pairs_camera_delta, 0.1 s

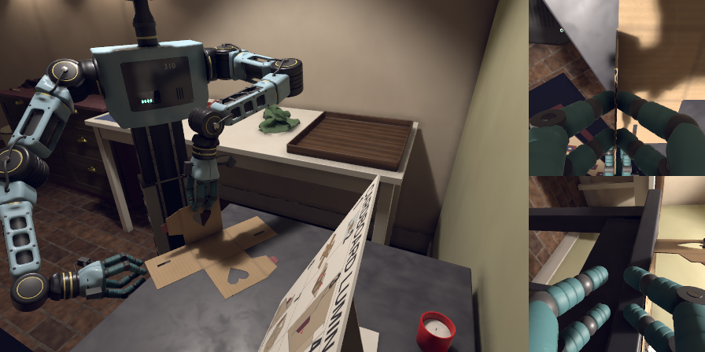R -316 243 810, 81 -1 59, 21 -93 -31, 12, tips 19 -15 131, 19 13 131, -19 13 131, -19 -14 131. L -167 76 846, -13 93 34, 55 35 -75, 0, tips 18 5 130, 19 -7 130, -19 -7 130, -19 5 131. Base. Camera 567, -3 -88 -47

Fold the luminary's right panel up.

R: position x=+8 y=-4 z=+4 rotation rx=-0.1 ry=-0.2 rz=+0.3 grip=+1 thumb thumb_x=+0 thumb_y=+0 thumb_z=+0 index index_x=+0 index_y=+1 index_z=+0 middle middle_x=+0 middle_y=+1 middle_z=+0 ring ring_x=+0 ring_y=-1 ring_z=+0 | L: position x=+1 y=+6 z=+3 rotation rx=+0.6 ry=-0.2 rz=+0.3 thumb thumb_x=+0 thumb_y=-17 thumb_z=-10 index index_x=+0 index_y=+26 index_z=-16 middle middle_x=+0 middle_y=+26 middle_z=-16 ring ring_x=+0 ring_y=-25 ring_z=-16 | base forward=+0 left=+0 turn_left=+0.0
